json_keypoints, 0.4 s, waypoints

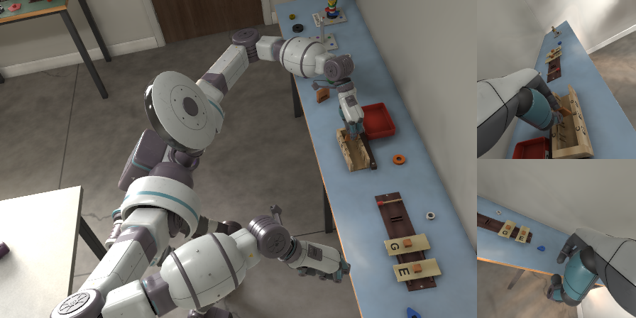R 596 -355 289, 0 0 -100, 100 0 0, 15, tips 24 33 133, 26 83 136, 8 54 93. L 650 327 90, 6 -8 -100, -50 86 -10, 0, tips 21 -48 153, 25 -69 154, 9 -55 79. Base. Camera 675 -953 1510, -23 61 -76, 97 17 -16
{"right": {"points": [595.8, -355.1, 409.2, 578.2, -355.0, 289.2, 613.4, -355.0, 289.2], "thumb": [24.3, 33.0, 132.9], "index": [25.9, 83.2, 135.5], "middle": [8.4, 54.0, 93.2]}, "left": {"points": [642.3, 336.5, 209.6, 644.7, 335.7, 89.2, 654.8, 318.6, 91.2], "thumb": [21.4, -47.5, 152.9], "index": [24.5, -69.1, 154.5], "middle": [8.6, -55.2, 78.9]}, "base": [0.0, 0.0, 0.000]}

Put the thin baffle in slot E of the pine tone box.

{"right": {"points": [595.8, -355.0, 409.3, 578.1, -355.0, 289.3, 613.5, -355.0, 289.3], "thumb": [24.2, 32.9, 132.9], "index": [25.6, 83.4, 135.8], "middle": [8.4, 53.5, 92.9]}, "left": {"points": [640.5, 335.5, 202.4, 646.6, 335.8, 82.1, 656.6, 318.6, 84.2], "thumb": [22.1, -54.7, 150.7], "index": [25.3, -62.9, 152.4], "middle": [8.5, -55.2, 78.9]}, "base": [0.1, 0.0, 0.000]}
